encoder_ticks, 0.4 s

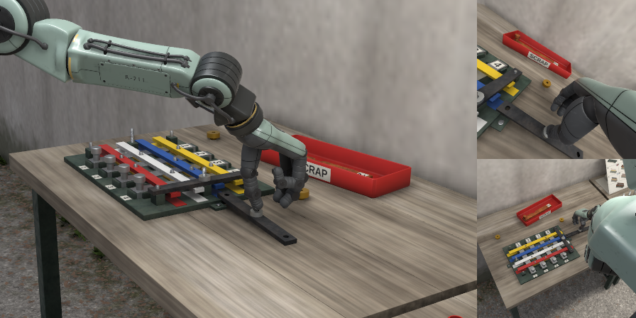R joints 48 28 55 30 -58 -50, 580 -396 29, 2 5 -100, 99 -13 1, 31, tips 19 32 148, 31 81 150, 8 81 150, -13 49 79. Torso joints 827. Base. Camera -262 -1365 501, 59 75 -30, 78 -62 1
2592,2363,2672,2394,1392,1479,31,19,32,148,31,81,150,8,81,150,-13,49,79,827,0,0,2048

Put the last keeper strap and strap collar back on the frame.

2591,2353,2681,2394,1394,1480,31,19,31,149,31,82,150,8,81,150,-13,49,79,827,0,0,2048
